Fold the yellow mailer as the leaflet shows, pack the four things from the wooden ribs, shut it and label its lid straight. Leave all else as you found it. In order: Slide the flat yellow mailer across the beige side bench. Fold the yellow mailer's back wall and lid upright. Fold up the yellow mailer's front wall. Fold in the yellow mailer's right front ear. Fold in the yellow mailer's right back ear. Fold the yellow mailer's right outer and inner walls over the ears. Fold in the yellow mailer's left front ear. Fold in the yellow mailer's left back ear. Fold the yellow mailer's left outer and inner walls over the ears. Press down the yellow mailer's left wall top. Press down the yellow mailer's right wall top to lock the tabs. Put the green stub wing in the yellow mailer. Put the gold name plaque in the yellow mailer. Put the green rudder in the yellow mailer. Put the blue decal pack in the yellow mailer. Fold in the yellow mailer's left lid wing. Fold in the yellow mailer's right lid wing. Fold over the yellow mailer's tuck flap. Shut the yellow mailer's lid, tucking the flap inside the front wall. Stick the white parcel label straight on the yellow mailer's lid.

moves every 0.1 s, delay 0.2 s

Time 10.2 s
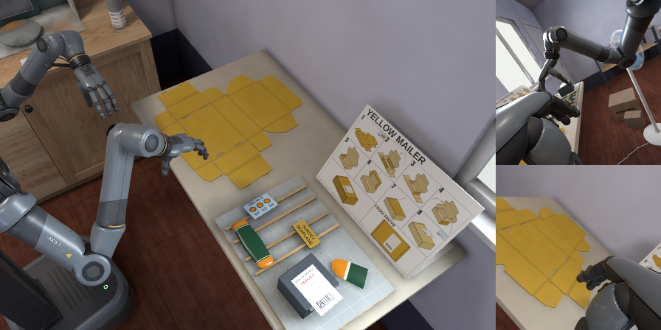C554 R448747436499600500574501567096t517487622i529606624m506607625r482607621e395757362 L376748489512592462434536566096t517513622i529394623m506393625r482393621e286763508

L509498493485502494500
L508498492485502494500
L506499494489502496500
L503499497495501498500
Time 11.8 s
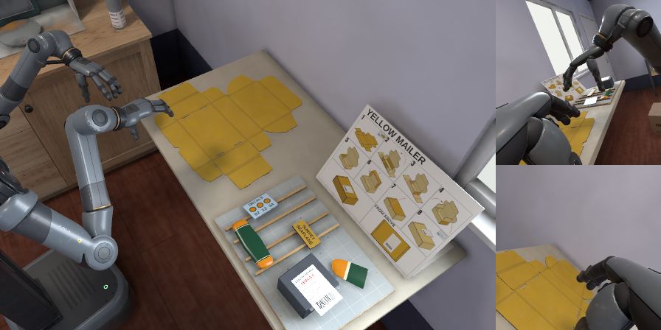C554 R420739469524594524567466566096t517487622i529606623m506607625r482607621e394761372 L375747502526586455413541528096t517513622i529394623m506393625r482393621e277768502

R479495524506498495500 L492500521505484508500
R493498508 L491500521504485507500
L491500521504485507500
L492500521505484508500
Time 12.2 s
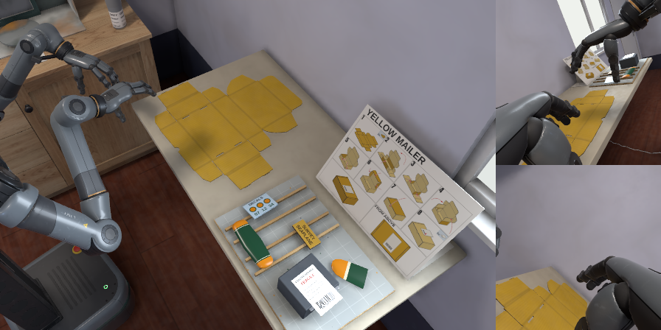C554 R408736483533588533561453564096t517487622i529606623m506607625r482607621e395762383 L371747513525591467405529508096t517513622i529394623m506393625r482393621e272766504

L492500522505484508500
L492500522504484508500
L492500522504485508500
L492501522505485508500
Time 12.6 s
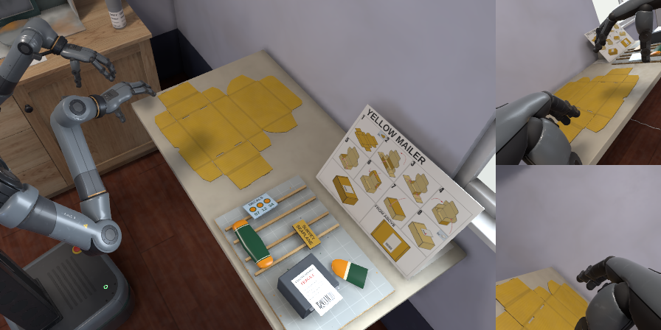C554 R409736483532588534561453564096t517487622i529606623m506607625r482607621e395762383 L367748523521596479403518487096t517513622i529394623m506393625r482393621e269764508

L492501522505484508500
L492500522505484507500e502494507
L492500522505485507500
L492501522504485508500
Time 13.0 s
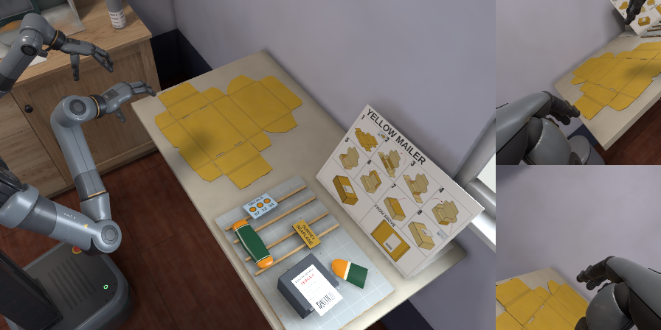C554 R409736482532588534561453564096t517487622i529606623m506607625r482607621e395762383 L364748532514598489406509467096t517513622i529394623m506393625r482393621e268760512

L492501522504484508500
L493500521504485507500
L496500513503491505500
hold
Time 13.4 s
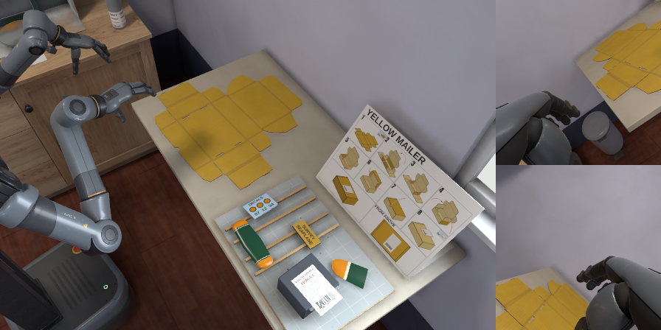C554 R409736482532588534561453564096t517487622i529606623m506607625r482607621e395762382 L360749543503600498417501444096t517513622i529394623m506393625r482393621e270757515

hold
L500500499
hold
hold
R500498500 L500498500
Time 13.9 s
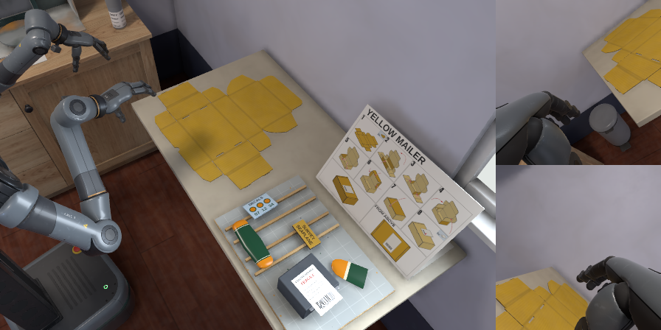C554 R409736482532588534561453564096t517487622i529606623m506607625r482607621e395762382 L359748546500600500420500440096t517513622i529394623m506393625r482393621e270756517

R500493500e500493499 L500493500e499493499
R500485500e500484498 L500485500e499485499
R500479499e500479499 L500478499e500479500
R499474499e501478503 L499474499e502478502
R500474500e502478503 L500475500e501478501
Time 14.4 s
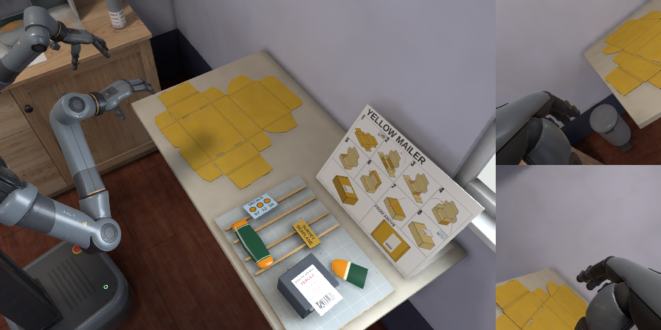C554 R409733483532588534561453564096t517487622i529606623m506607625r482607621e395758383 L359745546500600500420500440096t517513622i529394623m506393625r482393621e270752517

R500477500e501478501 L500477501e501478501
R500479500e500479500 L500478500e500479500
R500479500e500479500 L500479500e500479500
R500480500e500480499 L500480500e499480499
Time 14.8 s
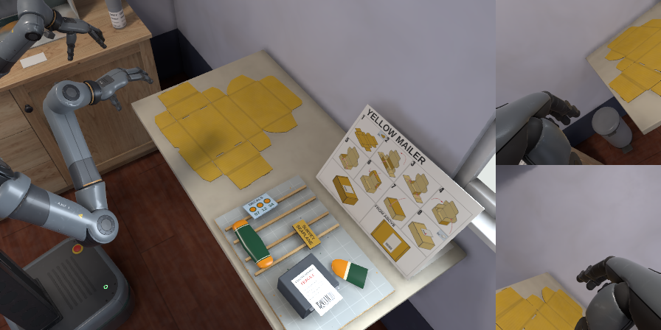C554 R409722482532588534561453564096t517487622i529606623m506607625r482607621e395749384 L359734546500600500420500440096t517513622i529394623m506393625r482393621e271743518

R500480500e499480499 L500480500e499480499
R500482500e499480497 L500482500e498480499
R500486500e498482495 L500487500e496483497
L500494499
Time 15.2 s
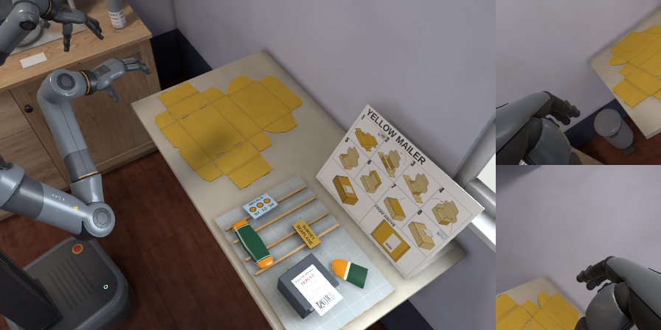C554 R409713483532588534561453564096t517487622i529606623m506607625r482607621e395740384 L359725546500600500420500440096t517513622i529394623m506393625r482393621e271733518

L500498499
hold
hold
R500499500
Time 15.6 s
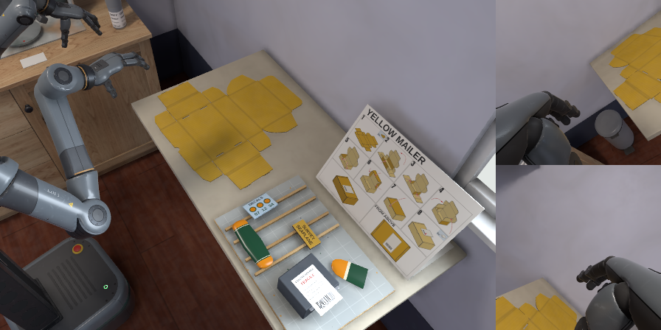C554 R408710482532588534561453564096t517487622i529606623m506607625r482607621e395735382 L359722545500600500420500440096t517513622i529394623m506393625r482393621e270729517

hold
Re489508505
Re476516511
Re469519513
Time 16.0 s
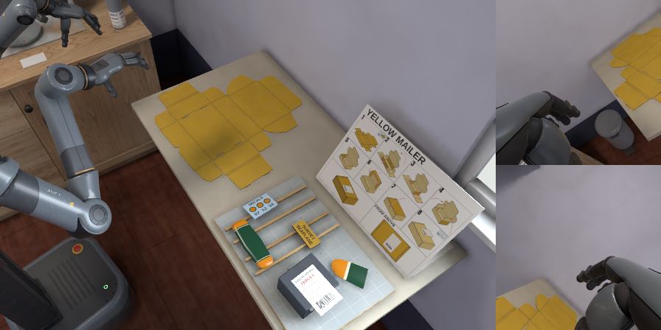C554 R409709483532588534561453564096t517487622i529606623m506607625r482607621e395735382 L359722546500600500420500440096t517513622i529394623m506393625r482393621e270729517

Re467518515
Re466516515
R500501499e466513515
Re476508511
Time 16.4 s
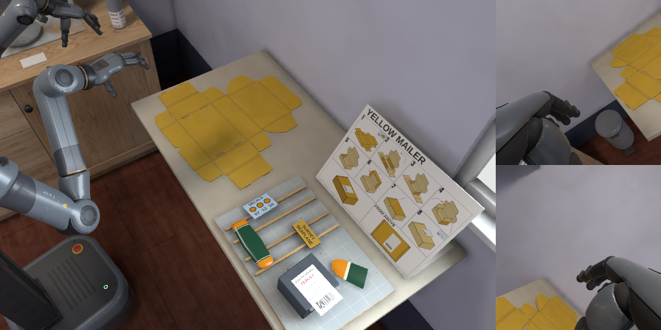C554 R409709483532588534561453564096t517487622i529606623m506607625r482607621e383742388 L359722546500600500420500440096t517513622i529394623m506393625r482393621e270729517

hold
hold
hold
B500500498
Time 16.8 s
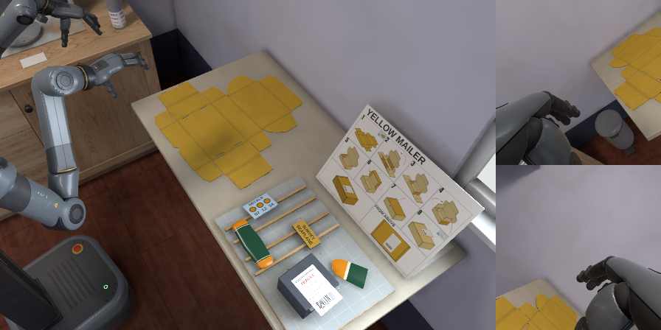C554 R408709482532588534561453564096t517487622i529606623m506607625r482607621e373746393 L359722546500600500420500440096t517513622i529394623m506393625r482393621e270729517

B500500492
B500500484
B500500476
L502500499 B500500469
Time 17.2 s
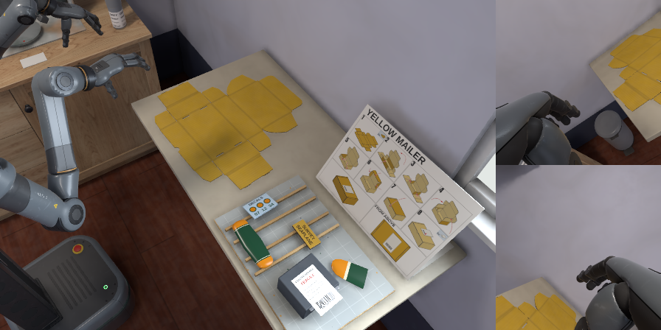C554 R409709481533588533562453563096t517487622i529606623m506607625r482607621e373746392 L361722545500600500419500441096t517513622i529394623m506393625r482393621e271729517

R501500499 B500500462
R501500499 B500500456
B500500451
R500499499 B500500445
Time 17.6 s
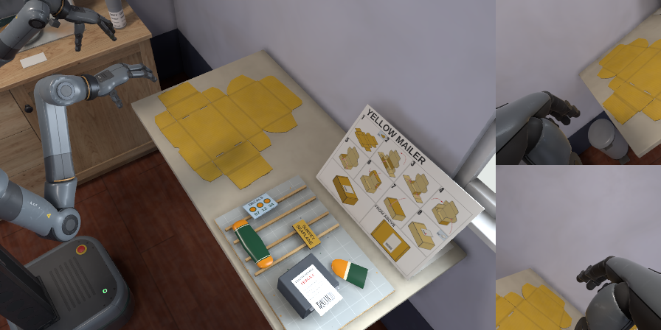C554 R416709470536588530568453557096t517487622i529606623m506607625r482607621e371746386 L374722538500600500414500449096t517513622i529394623m506393625r482393621e281729519

B500500440
R500500499500501500500 B500500435
L501500499 B500500430
R500500499 B500500426
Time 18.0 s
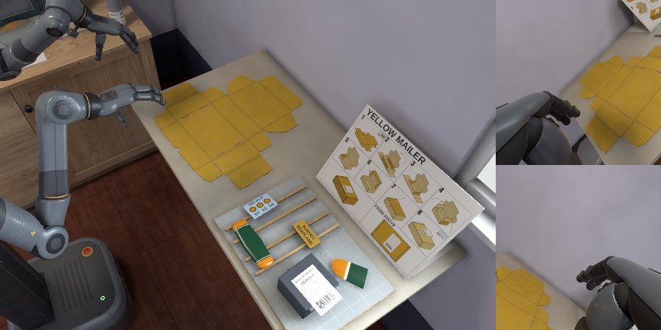C554 R424709449541588523577453544096t517487622i529606623m506607625r482607621e366746374 L394722523500600500407500464096t517513622i529394623m506393625r482393621e299729521

L500499499 B500500423
B500500420
B500500417
B500500416
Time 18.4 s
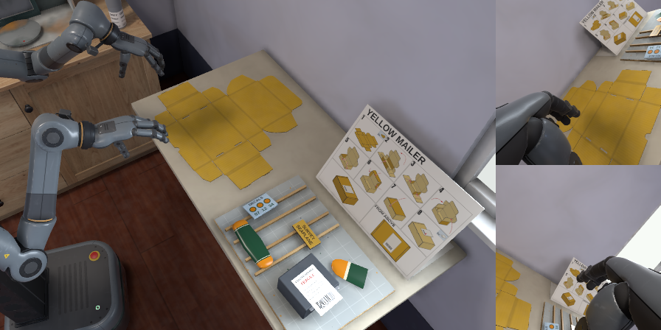C554 R429709419545588513585453525096t517487622i529606623m506607625r482607621e356746360 L417722499500600500401500486096t517513622i529394623m506393625r482393621e323729518

L500500499 B500500415
B500500415
B500500415
B500500417
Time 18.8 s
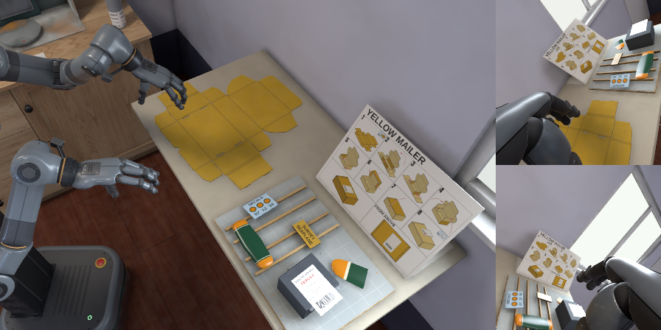C554 R427709386547588502588453503096t517487622i529606623m506607625r482607621e341746348 L435722466500600500401500512096t517513622i529394623m506393625r482393621e349729509

B500500419
B500500421
B500500423
B500500427
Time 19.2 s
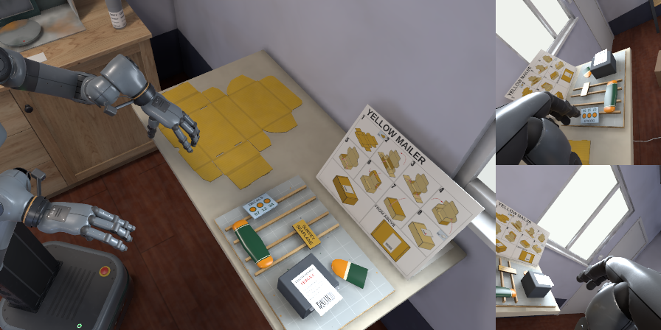C554 R418709358546588492587453484096t517487622i529606623m506607625r482607621e324746339 L444722434500600500406500533096t517513622i529394623m506393625r482393621e371729493

B500500432
B500500437
B500500442
L500500502 B500500447
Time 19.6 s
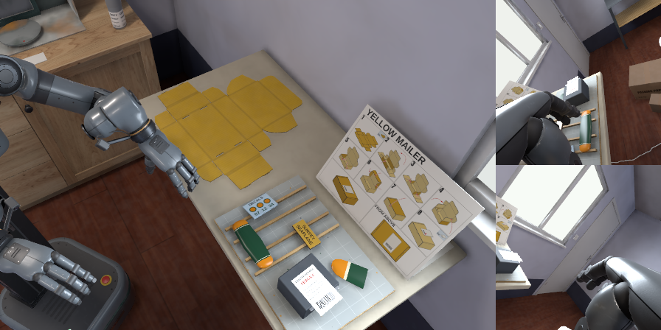C554 R402709331543588481580453463096t517487622i529606623m506607625r482607621e307746335 L445722398500600500417500555096t517513622i529394623m506393625r482393621e387729475

B500500453
B500500460
R501500501 B500500467
B500500474
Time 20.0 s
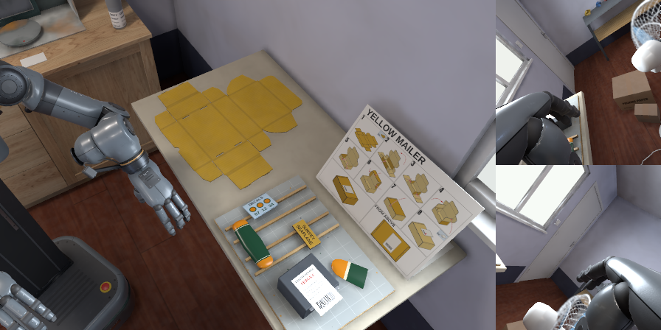C554 R388709316539588474574453451096t517487622i529606623m506607625r482607621e295746335 L441722376500600500426500567096t517513622i529394623m506393625r482393621e396729460

L500500501 B500500481
B500500488
R501499501500499500500 L500499502
B505500504
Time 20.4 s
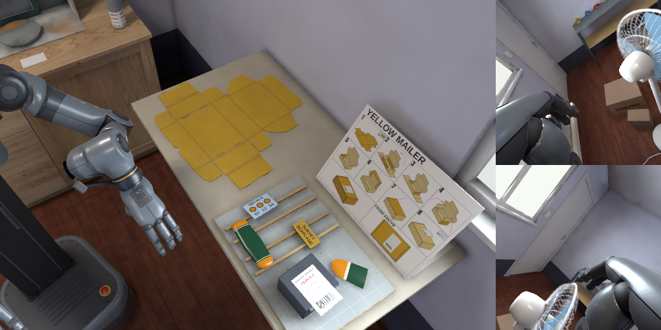C554 R381709310537588472570453446096t517487622i529606623m506607625r482607621e288746335 L438722366500600500431500572096t517513622i529394623m506393625r482393621e400729451

R500500501 B516500516
B528501530
L505503498 B539501542
R506502498 B548502551
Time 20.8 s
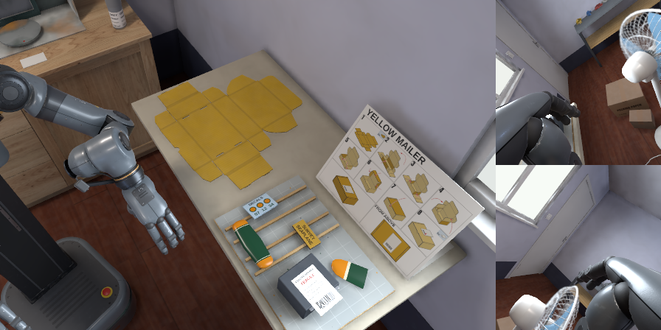C554 R386709310538588472571453448096t517487622i529606623m506607625r482607621e291746333 L441721367501600500430501571096t517513622i529394623m506393625r482393621e402729450

L504502500 B555503558
R502500501 B561504564
R501500502 B564504565
L501501501 B565504565
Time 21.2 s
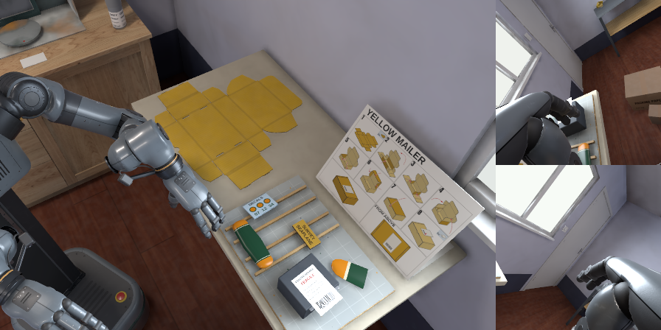C554 R420709311542588479579453460096t517487622i529606623m506607625r482607621e319746321 L465721377500600500419500559096t517513622i529394623m506393625r482393621e411729453

B563504564
B559503560
B552503552
B544502544
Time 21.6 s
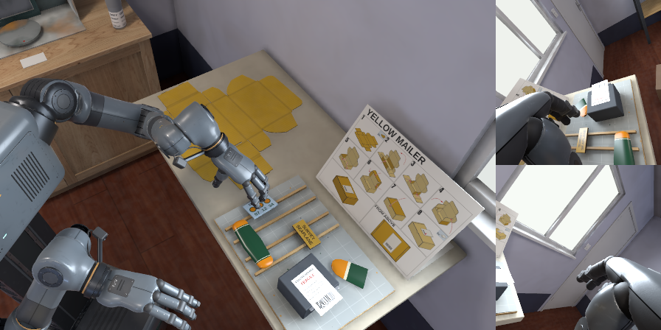C554 R460710321545588488585453477096t517487622i529606623m506607625r482607621e359746310 L492722395500600500409500541096t517513622i529394623m506393625r482393621e423729458

L497498500 B535502535
B524501523
R497499499 B511501510
R496498498 L496498498 B502501504
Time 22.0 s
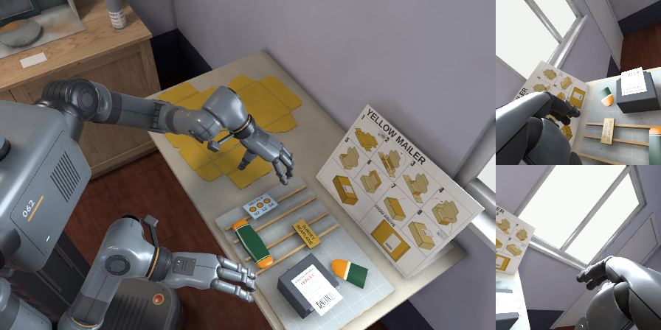C554 R485710332546589494588453488096t517487622i529606623m506607625r482607621e389746308 L507722409500600500404500529096t517513622i529394623m506393625r482393621e430729463

B499501510
B499501522
R501501502 L501501502 B500501534
B500501543
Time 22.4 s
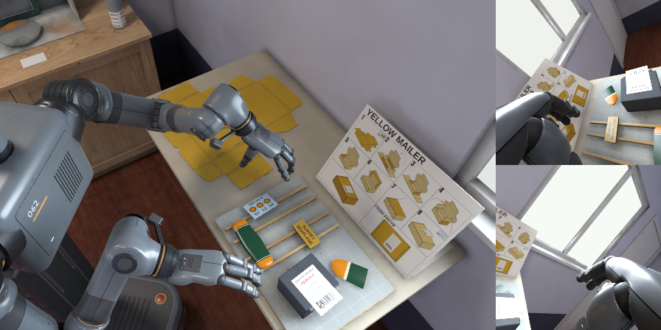C554 R486709333547588495588453490096t517487622i529606623m506607625r482607621e393746308 L506721411500600500404500527096t517513622i529394623m506393625r482393621e431729464

L502501503 B500501550
R499499501 B500501557
L497498500 B500501564
B500501569
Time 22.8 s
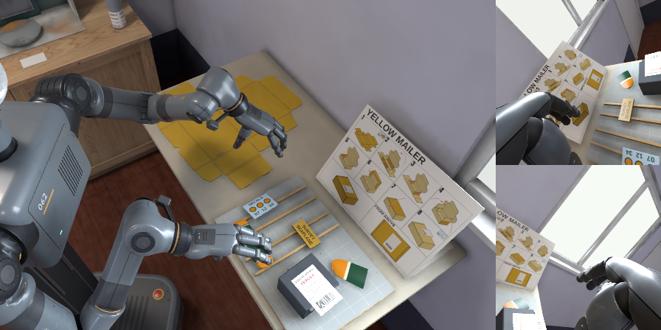C554 R492710351547588501588453502096t517487622i529606623m506607625r482607621e401746312 L502722431500600500401500514096t517513622i529394623m506393625r482393621e420729472

B500501574
B499501577
R500500501 L500500501 B499501580
B500501581
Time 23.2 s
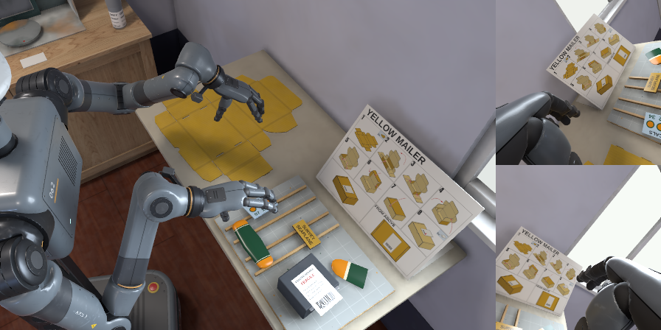C554 R495709379545588511586453520096t517487622i529606623m506607625r482607621e415746321 L487722459500600500400500493096t517513622i529394623m506393625r482393621e400729482

B500501582
B499501579
B499501576
B499501572
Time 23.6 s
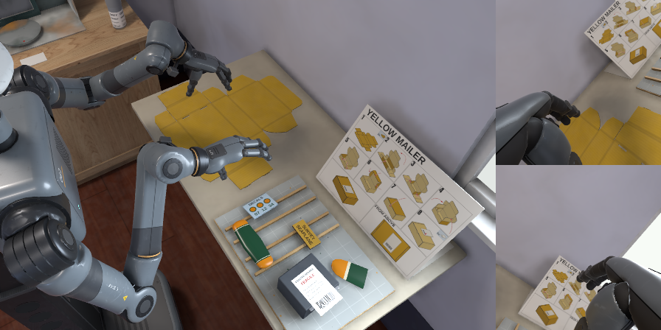C554 R491709411541588522578453541096t517487622i529606623m506607625r482607621e427746335 L464722486500600500405500469096t517513622i529394623m506393625r482393621e374729488

B499501567
L500500499 B499501561
B499501553
R501500499 B499501545
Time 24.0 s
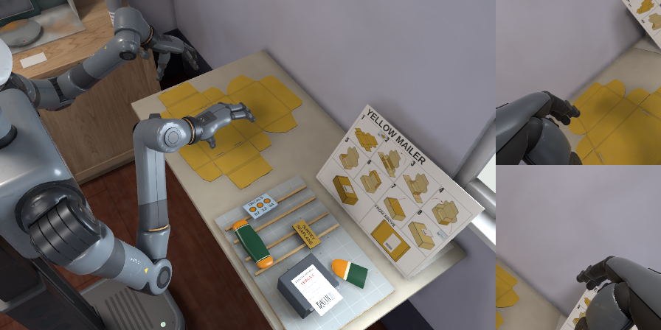C554 R481709437536588530568453556096t517487622i529606623m506607625r482607621e435746350 L439721505500600500414500449096t517513622i529394623m506393625r482393621e350729487

L501500499 B500501536
B500501527
R501500499 B499501516
R501500498 L502500499
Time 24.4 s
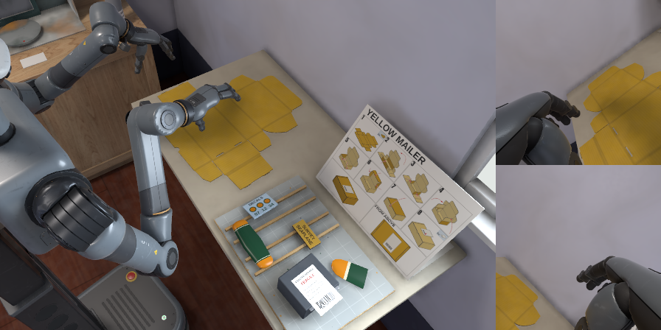C554 R473709452532588534560453565096t517487622i529606623m506607625r482607621e438746361 L422722514500600500421500438096t517513622i529394623m506393625r482393621e335729484

hold
hold
hold
hold
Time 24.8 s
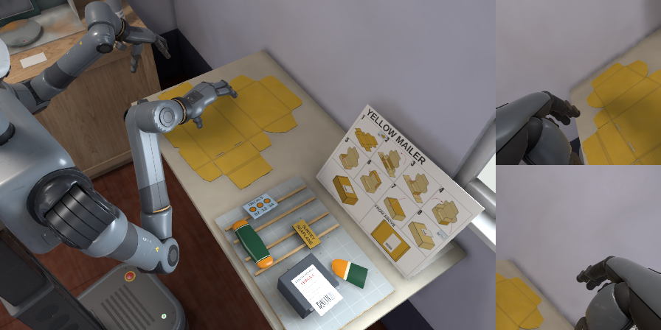C554 R471709453531588535559453566096t517487622i529606623m506607625r482607621e439746363 L420722515500600500422500437096t517513622i529394623m506393625r482393621e332729483

B500500500
Lt500503499i500496498m500499499
Lt500510495i501489494m500492496r500496498
Lt500517491i502480488m500488493r499489494
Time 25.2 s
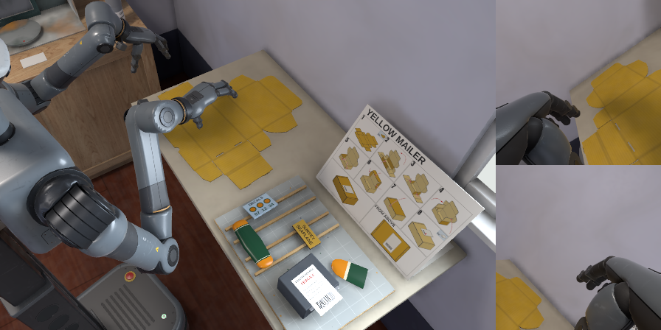C554 R471709453531588535559453566096t517487622i529606623m506607625r482607621e439746362 L420722515500600500422500437096t517513622i529394623m506393625r482393621e332729483

Lt500520486i502479485m500481486r498481487
Lt500515488m500486489r498481486
Li501492491
Lm500494495r499493494
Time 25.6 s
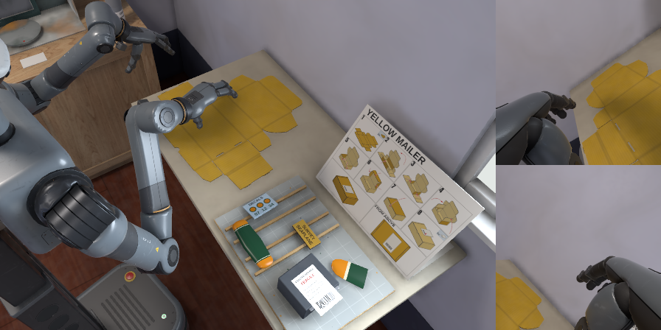C554 R471709453531588535559453566096t517487622i529606623m506607625r482607621e439746362 L420722515500600500422500437096t517531611i531376613m506378614r481379612e332729483

hold
Lr500499499
Rt500497499i500504498m500501499
Rt500490495i501512494m500508496r500504498
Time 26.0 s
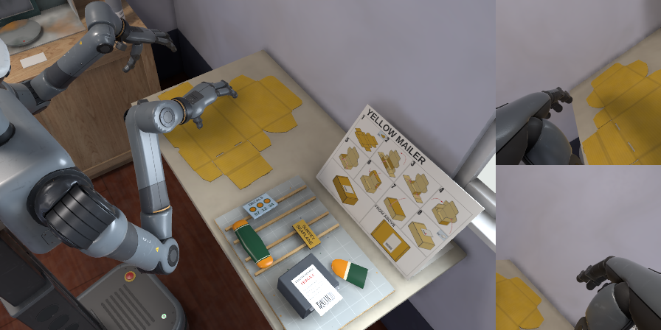C554 R471709453531588535559453566096t517487622i529606623m506607625r482607621e439746362 L420722515500600500422500437096t517536607i532370607m506370608r479369604e332729483

Rt500483491i502518489m500515491r499509495
Rt500480486i502520486m500516489r498518488
Rt500485489i502517486m500515488r498519486
Rt500491492i501505493m500510491
Ri501504495m500507494r499508493
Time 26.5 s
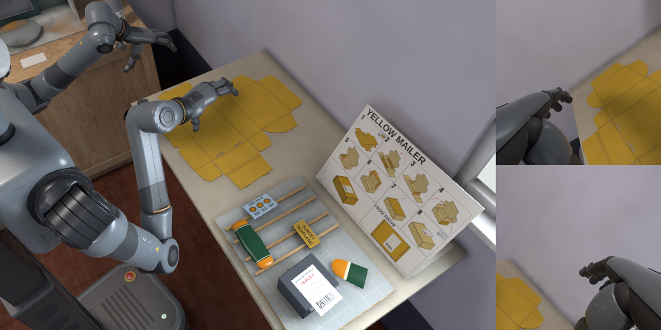C554 R471709453531588535559453566096t517472614i531621616m506620617r481616616e439746362 L420722515500600500422500437096t517536607i532370607m506369607r479369604e332729483

hold
R501502500 L500502501
R505515501497501503500e505499493 L504516509499500501500
R511530502494503506500e505500489 L508533519498501502500
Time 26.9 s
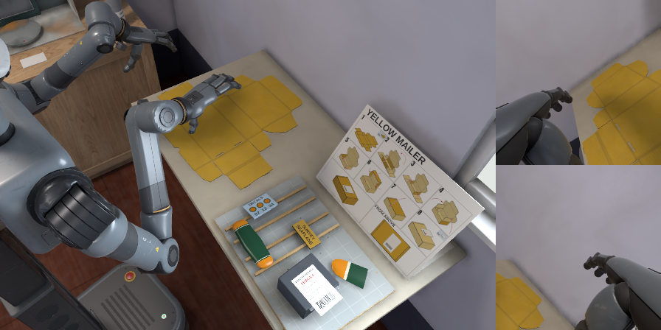C554 R471709453531588535559453566096t517463606i532629607m506630608r480630604e439746362 L420722515500600500422500437096t517536607i532370607m506369607r479369604e332729483

R515538503493503507500e505500488 L510542524498501502500
R516540504493503508500e503501490 L510544525499501502500
R515539503493503508500 L509543525499501502500
R514538502493503507500 L508542524499501502500
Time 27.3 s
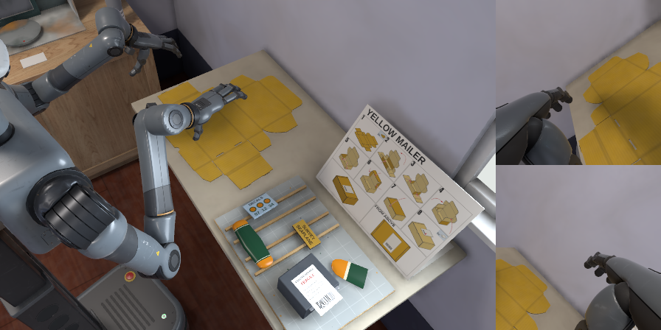C554 R475720454526593528564462567096t517463606i532629607m506631607r479631604e440746359 L423734521497600498422496438096t517536607i532370607m506369607r479369604e331730482

R515538503493503507500 L509542524499500502500
R516538504493504507500 L510543525499500502500
R516539505494503507500 L510543525498501502500
R516539504494503507500 L510543525
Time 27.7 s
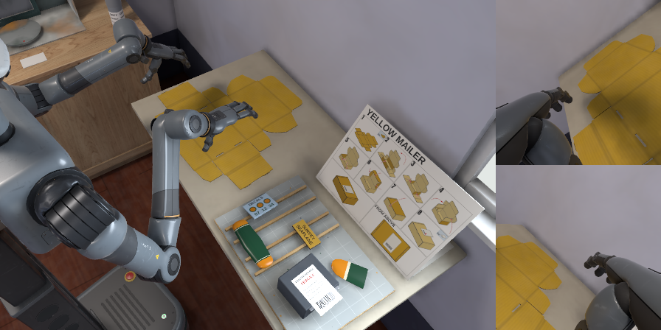C554 R481738454515597516571477567096t517463606i532629607m506631607r479631604e440746357 L426752531493600495421492439096t517536607i532370607m506369607r479369604e334731482

R516538504493503508500 L509542525499501501500
R515537505493503508500 L509540523499501502500
R516538505493503507500 L506526515
R517539505493503507500e509495510
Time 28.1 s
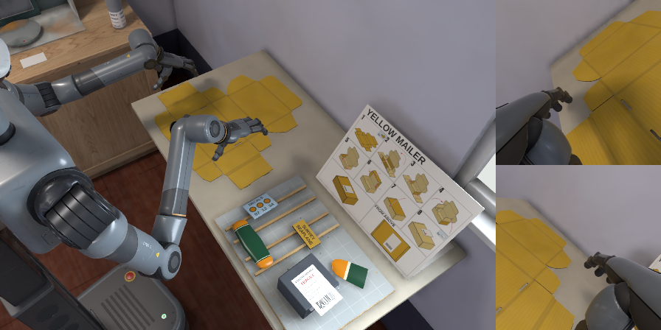C554 R488755456504600506576493565096t517463606i532629607m506631607r479631604e440746360 L431771542490599492421487441096t517536607i532370607m506369607r479369604e342730483

R517537505493503507500e515492509 L500500501
R516535504494503506500e519490508
R510523503497503504500e513493504
R504508501499501501500
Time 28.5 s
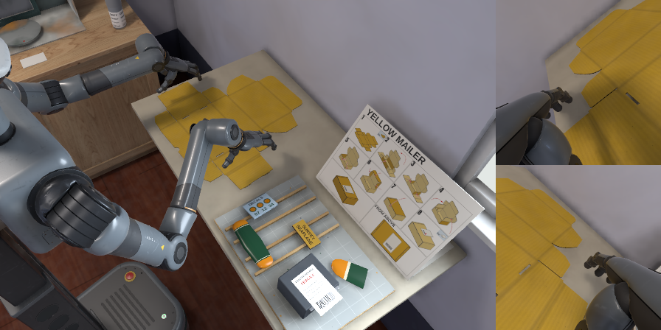C554 R495772458493600495578509561096t517463606i532629607m506631607r479631604e445743365 L432778546489599492420486441096t517536607i532370607m506369607r479369604e346729483

R500500500
hold
hold
hold
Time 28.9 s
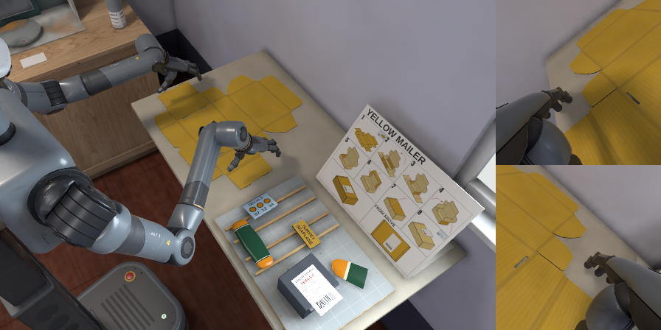C554 R497778458489599491579514559096t517463606i532629607m506631607r479631604e448741366 L432778546489599492421486441096t517536607i532370607m506369607r479369604e346729483

R500512500 L500511500500500499500
R499523500501500499500 L500523500501500499500
R498528499502500498500 L499528499501500498500
R499525499502500498500 L499525499502500498500
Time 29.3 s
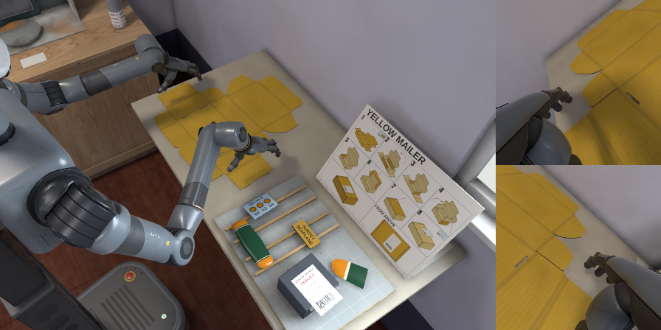C554 R497780458489599492579514559096t517463606i532629607m506631607r479631604e448742366 L432780546490599492420487441096t517536607i532370607m506369607r479369604e346729483

R499515499 L499516499
hold
R500501500
Rm500499501
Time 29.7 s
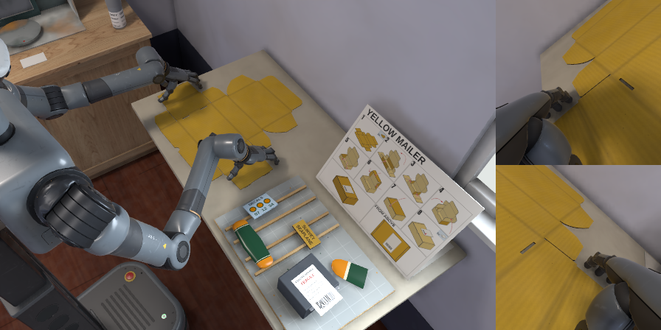C554 R497790458491599494580511560096t517463606i532629607m506632607r479631604e445743364 L432790546492599494420490441096t517536607i532370607m506369607r479369604e346732480

R500501500500500500500 L500501499
R497502501502500498500 L500502496501500498500m500500501
R493503502503500496500m500499501 L501503492503500496500
R490503503504500495500 L500503490504500495500
R488502502504500495500m500499501 L499502490504501495500
